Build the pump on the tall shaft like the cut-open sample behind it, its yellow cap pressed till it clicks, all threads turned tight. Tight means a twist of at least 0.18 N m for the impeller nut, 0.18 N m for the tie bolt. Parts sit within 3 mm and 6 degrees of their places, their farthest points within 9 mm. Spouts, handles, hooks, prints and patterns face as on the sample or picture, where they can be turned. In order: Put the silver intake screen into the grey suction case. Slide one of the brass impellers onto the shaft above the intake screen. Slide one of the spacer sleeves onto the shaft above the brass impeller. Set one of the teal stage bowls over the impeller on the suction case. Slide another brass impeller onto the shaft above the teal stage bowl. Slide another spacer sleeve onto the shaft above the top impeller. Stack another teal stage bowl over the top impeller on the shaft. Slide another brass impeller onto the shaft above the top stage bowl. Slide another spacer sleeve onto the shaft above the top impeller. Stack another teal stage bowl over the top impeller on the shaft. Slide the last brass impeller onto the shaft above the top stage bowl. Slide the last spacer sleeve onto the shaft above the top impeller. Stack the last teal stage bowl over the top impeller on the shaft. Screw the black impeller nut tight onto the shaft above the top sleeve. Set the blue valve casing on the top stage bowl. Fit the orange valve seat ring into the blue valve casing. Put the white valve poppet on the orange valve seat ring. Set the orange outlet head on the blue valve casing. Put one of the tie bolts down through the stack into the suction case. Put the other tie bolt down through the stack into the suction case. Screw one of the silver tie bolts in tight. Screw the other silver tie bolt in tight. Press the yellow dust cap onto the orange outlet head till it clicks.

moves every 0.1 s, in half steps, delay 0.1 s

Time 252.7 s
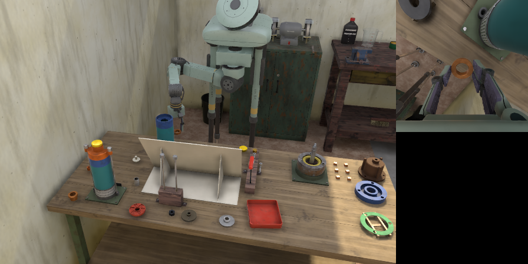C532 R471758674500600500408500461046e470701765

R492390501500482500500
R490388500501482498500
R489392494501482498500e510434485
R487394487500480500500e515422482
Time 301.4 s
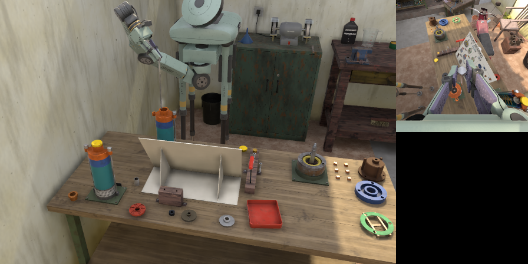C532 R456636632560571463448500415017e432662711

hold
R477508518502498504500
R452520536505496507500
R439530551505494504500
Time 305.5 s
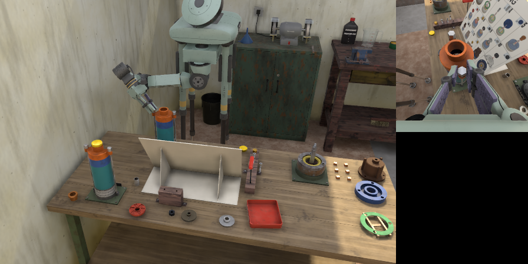C532 R442713649563570467454500411021e414720744

hold
R500498500503500505500
R500498500507500514500
R500498500512500523500
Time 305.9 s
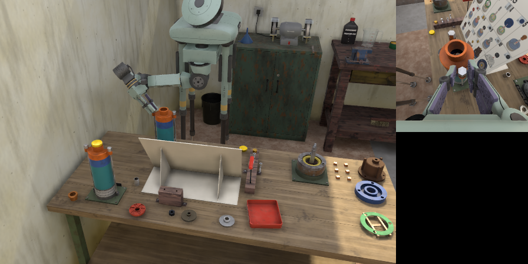C532 R442713649562572468454500411024e414719743

R500498500515500528500e498436490
R501496498516500531500
R503496497516500531500e505420488
R503498497516500531500e510408491
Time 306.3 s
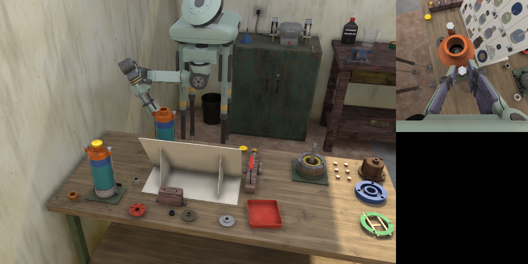C532 R443712649546585476454500411024e413706741

R504500498516500531500
R504500498517500530500
R504500498518500531500
R504500498516500531500
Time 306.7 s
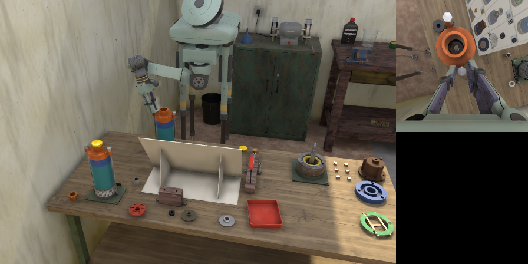C532 R443712648525596487454500411024e416690738

R504500498514500530500
R503502500512500523500
R501500498508500515500
R500500500505500509500
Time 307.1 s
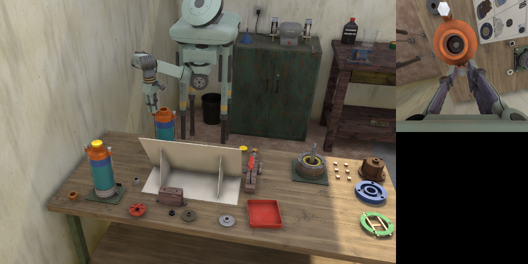C532 R444712648504600498454500411024e419680732

hold
hold
hold
hold
hold
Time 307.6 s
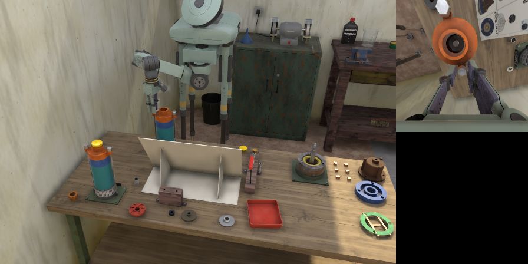C532 R444712648500600500454500411024e420678731

R501502498
hold
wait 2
R500500500500500500483
hold
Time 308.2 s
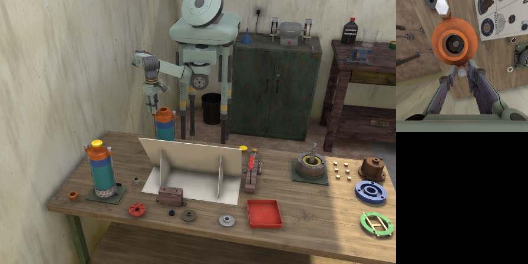C532 R444713648500600500454500411024e420678731

hold
hold
hold
hold
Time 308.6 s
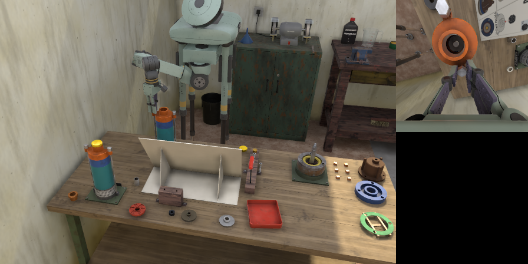C532 R444713648500600500454500411018e420678731

hold
hold
R498500499500522500500
R498500499500564500500
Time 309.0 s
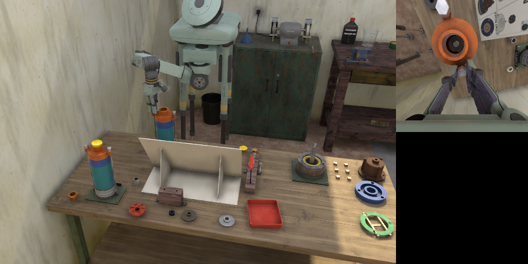C532 R444713648500600500452500412017e420678731

R497500497500592500500
R497500497500600500500e509476508
R496500499500602500500e506484505
R496500499500604500500e502498501
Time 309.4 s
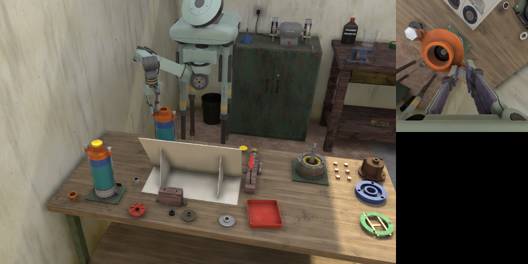C532 R444713647500600500408500461017e422673732

R497500500500604500500e502500501
R497500500500602500500e497506500
R497500500500602500500e500498503
R497500500500602500500e499502502
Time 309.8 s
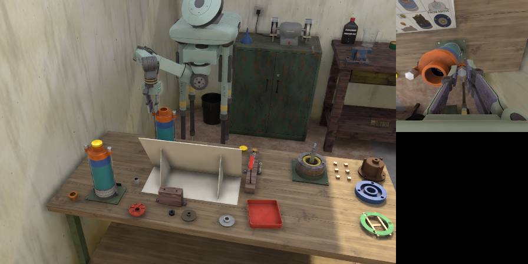C532 R443713647500600500411500546017e422672733

R496500502500604500500e497506500
R497500503500602500500e499502502
R499500502500602500500e500500503
R499500502500602500500e500500503
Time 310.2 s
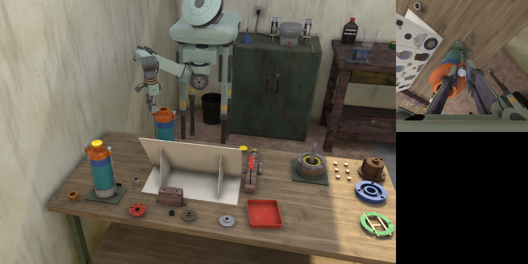C532 R443713648500600500460500592017e422672733

R499500502500602500500e500498503
R500500503500604500500e500498503
R500500503500604500500e497506500
R502500501500602500500e500498503
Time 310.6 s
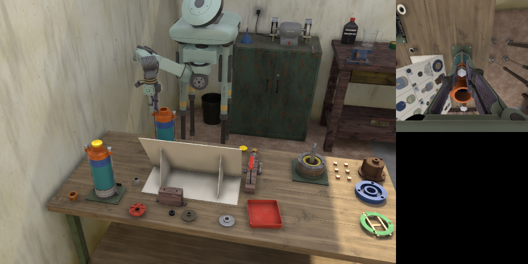C532 R443713648500600500535500594017e422672734

R502500501500580500500
R500500500500540500500
hold
hold
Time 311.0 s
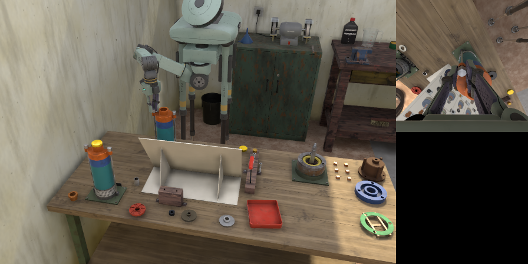C532 R443713649500600500573500568017e423670735

R500500500500500500510
R500500500500500500508
hold
hold
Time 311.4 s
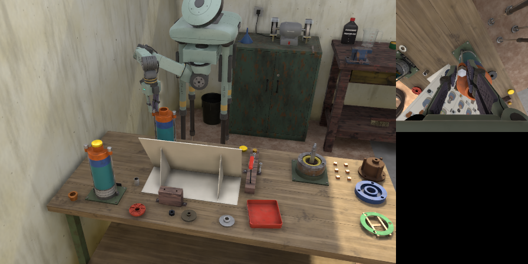C532 R443713649500600500573500568025e423670735

R500500500500492500500
R498500499500456500500
R500500497500418500500
R500502497500400500500e483544480
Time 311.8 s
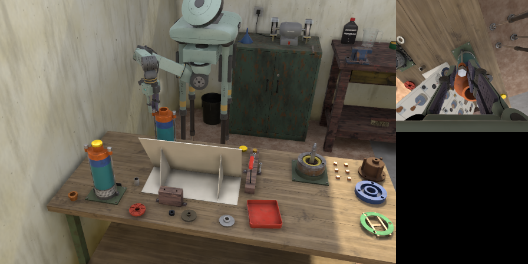C532 R443713648500600500556500583025e422672734

R500502497500396500500
R500500497500396500500e495516491
R500500497500394500500
R501500498500398500500e501496498
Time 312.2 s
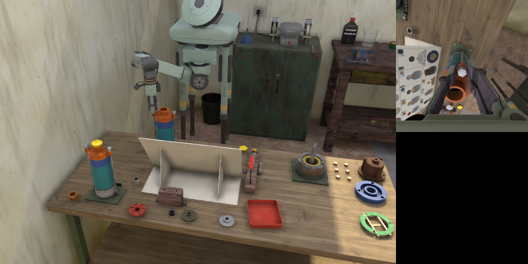C532 R443713648500600500472500596025e419680730

R501500498500396500500e501496498
R501500498499396502500e503492500
R503500497500398500500e498504499
R503500500500396500500e502496501
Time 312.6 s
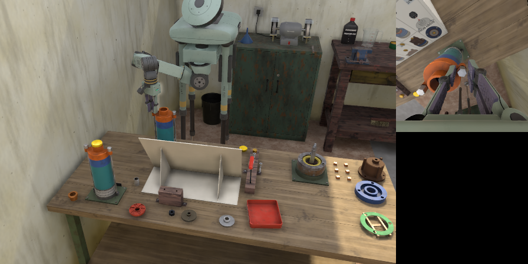C532 R443713647500600500418500557025e419679730

R503500500500396500500e500502497
R503500500500398500500e502496501
R503502500500396500500e498504499
R502500501500394500500e500498503
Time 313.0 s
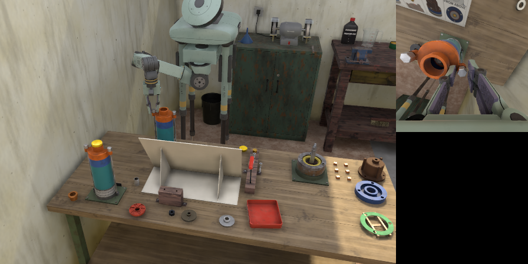C532 R444713647500600500402500482025e419679730

R503500500500404500500e500500500
R502500501500440500500
hold
R500500500
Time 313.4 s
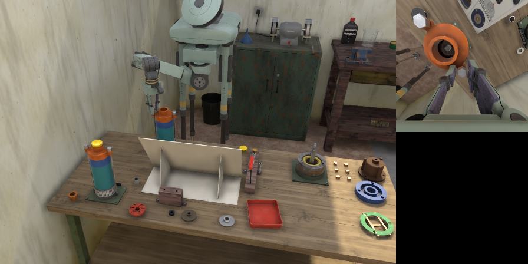C532 R444713647500600500426500433025e419679730

R500500500500500500482
hold
hold
hold
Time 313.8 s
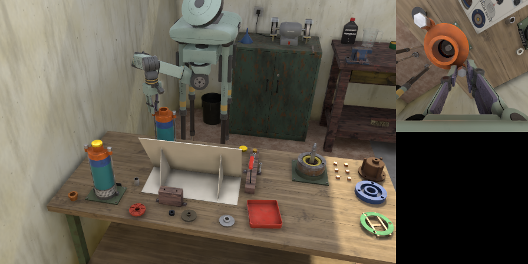C532 R444713647500600500426500432018e419680730

hold
hold
hold
hold
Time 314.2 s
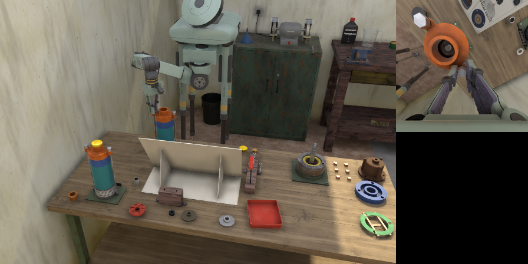C532 R444713647500600500426500432017e419680730

R500500500500508500500
R500500500500544500500
R498500499500582500500
R498500499500600500500
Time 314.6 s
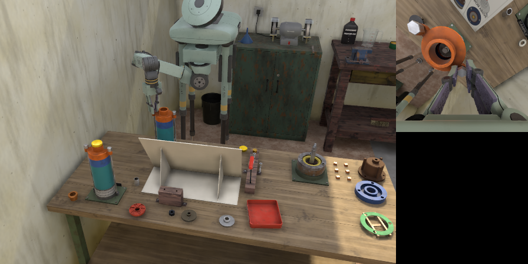C532 R444713647500600500413500450017e419678730

R497500500500604500500
R497500500500604500500e506486505
R497500500500604500500e500498503
R499500502500602500500e499502502
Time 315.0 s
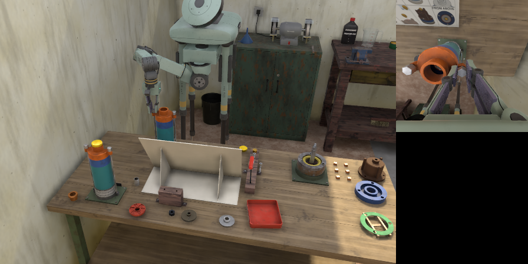C532 R444713647500600500403500526017e422672733

R499500502500602500500e497508500
R499500502500604500500e499502502
R499500502500604500500e500500503
R500500503500604500500e501498506
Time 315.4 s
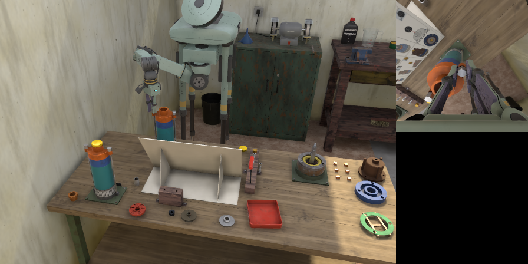C532 R443713648500600500450500586017e422672733

R500500503500602500500e497506500
R500500503500602500500e500498503
R502500501500606500500e499502502
R502500501500604500500e500500503
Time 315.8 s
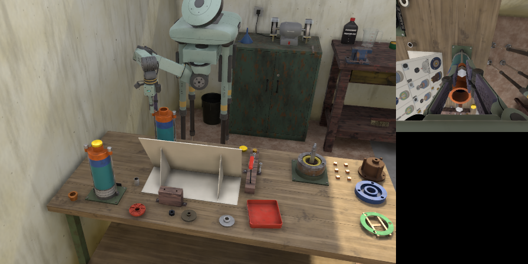C532 R443713648500600500524500597017e422672734

R502500501500598500500e497506500
R502500501500562500500
R501500498500522500500
hold
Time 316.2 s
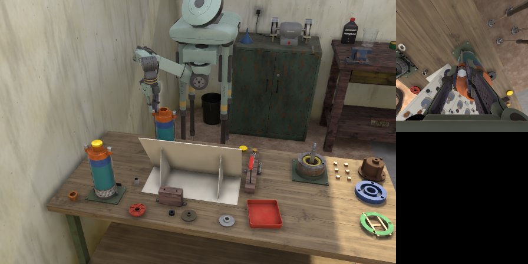C532 R443713649500600500573500568017e422672734

R501500498
R501500498500498500510
R501500498500498500508
R500500500500500500500
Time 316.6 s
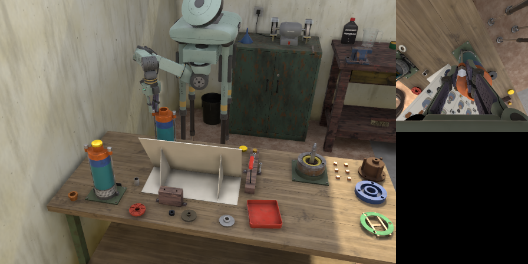C532 R443713648500600500573500569021e422672734

hold
R499500502500492500500
R500500500500456500500e489524491
R500500497500418500500
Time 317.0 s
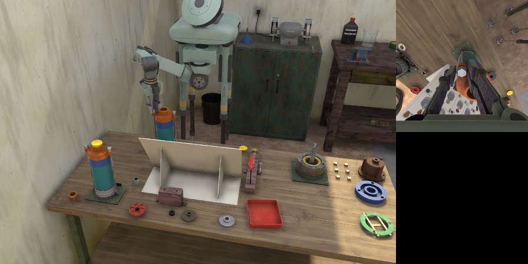C532 R443713649500600500568500573025e422673734

R498502496500400500500
R500500497500394500500e495516491
R500500497500396500500e498508496
R500500497500394500500e502496501
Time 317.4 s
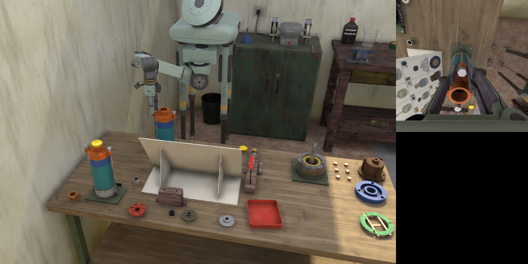C532 R443713648500600500500500600025e419679731

R500500497500398500500
R501500498500394500500e502496501
R503502497500396500500e500498500
R503500500500396500500e502494501
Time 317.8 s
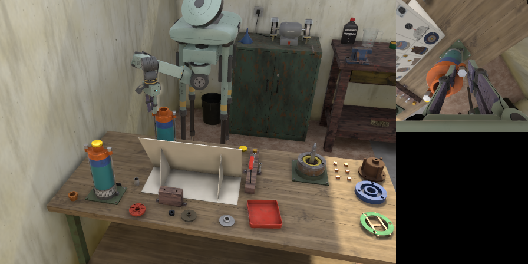C532 R443714647500600500430500571025e419679730

R503500500500396500500e498504499
R503500500500396500500e498504499
R504500498498396499500e498504499
R503500500500396500500e502498501
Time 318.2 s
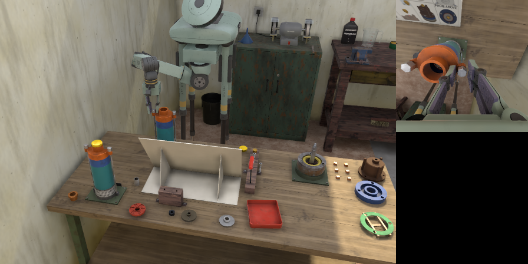C532 R444713647500600500400500501025e419680730

R502500501500394500500e500502500
R502500501500404500500e499502502
R502500501500438500500
R500500500
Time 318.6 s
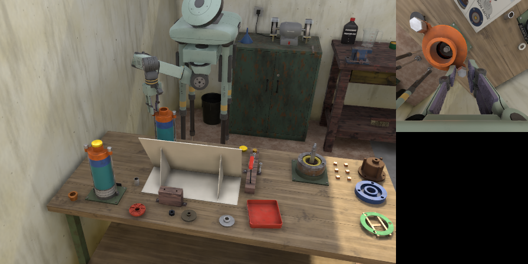C532 R444714648500600500426500433025e419680730

hold
R500500500500500500482
hold
hold
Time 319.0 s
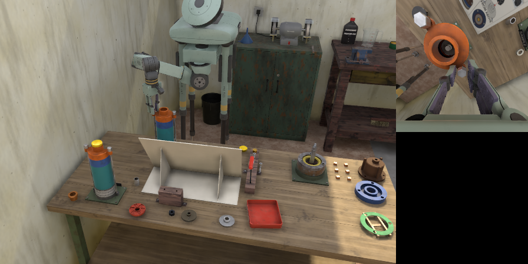C532 R444713647500600500427500431023e419680729

hold
hold
hold
hold
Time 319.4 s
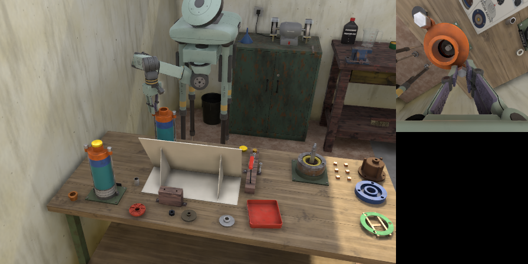C532 R444713647500600500427500431017e419680730

hold
R500500500500508500500
R500500500500544500500
R498500499500582500500
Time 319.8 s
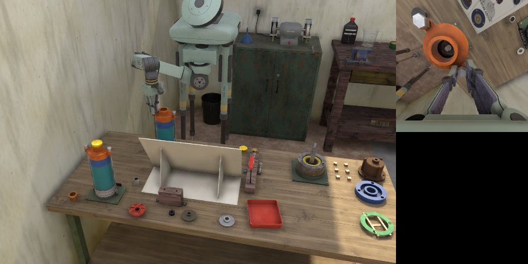C532 R444713647500600500423500436017e419680730

R498500499500600500500
R497500500500604500500
R497500500500604500500e508482509
R499500502500602500500e498504499
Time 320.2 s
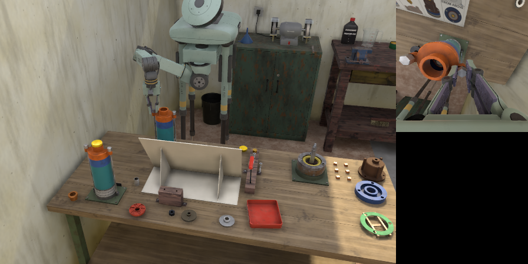C532 R444714647500600500400500506017e422672733

R499500502500602500500e499504502
R499500502500604500500e499500502
R499500502500604500500e500498503
R500500503500604500500e497506500
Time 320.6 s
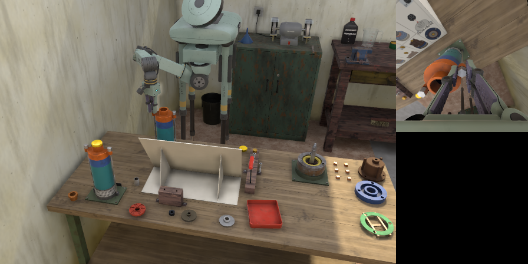C532 R443714647500600500433500574017e422672733

R500500503500606500500e502498504
R500500503500604500500e499502502
R500502503500604500500e499502502
R502502501500604500500e497504500
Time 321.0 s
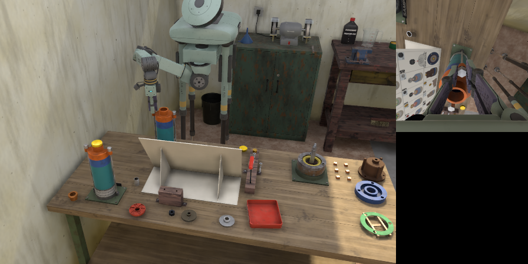C532 R443714648500600500506500600017e422673733

R503502503500602500500e500498503
R503502503500596500500e500502500
R503502500500562500500
hold
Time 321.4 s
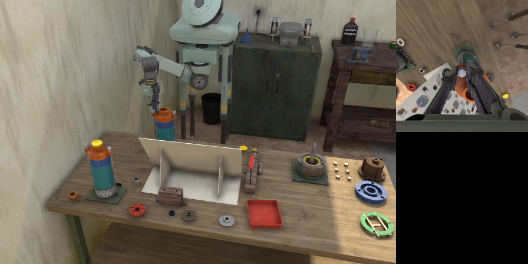C532 R443714649500600500570500571017e422673734

hold
hold
R501500498500500500510
R501500498500500500508
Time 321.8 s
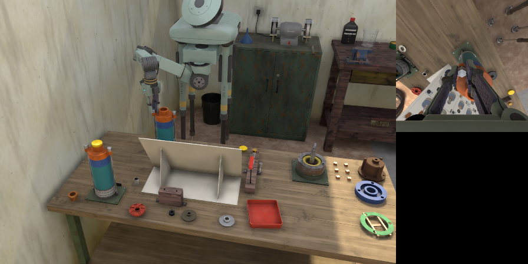C532 R443714649500600500573500568017e422672734

hold
hold
R497500500500476500500
R498500499500434500500e486532488
